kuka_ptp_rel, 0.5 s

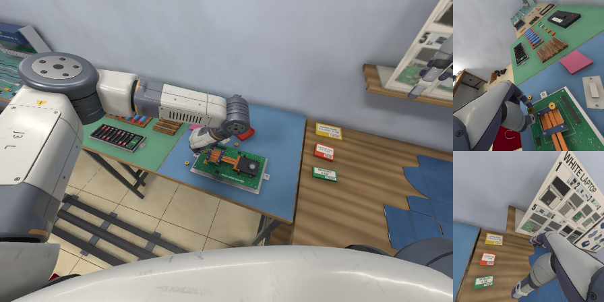R joints 137 82 -100 120 -106 115 -103, 411 -451 366, 0 0 -100, 62 -79 0, 96, tips 15 -12 123, 21 106 124, 4 106 125, -13 107 122, -28 104 102. L joints 95 7 -108 99 81 -106 161, 475 34 91, 0 -1 -100, -34 -94 1, 3, tips 15 -33 124, 16 -59 125, 7 -45 63, -10 -43 56, -22 -42 51. Torso joints 681. Base. Head -5 54. Camera 124 -8 563, 59 -5 -81, -9 -100 0

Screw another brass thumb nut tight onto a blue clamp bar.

R: PTP_REL {A1 0.06, A2 -0.01, A3 0.04, A4 -0.32, A5 -0.02, A6 -0.01, A7 -0.31}
L: PTP_REL {A1 -0.32, A2 -1.26, A3 -2.59, A4 -1.15, A5 -0.04, A6 2.18, A7 0.83}
L: GRIP(0.0)
SET_torso({t1 -1.6})
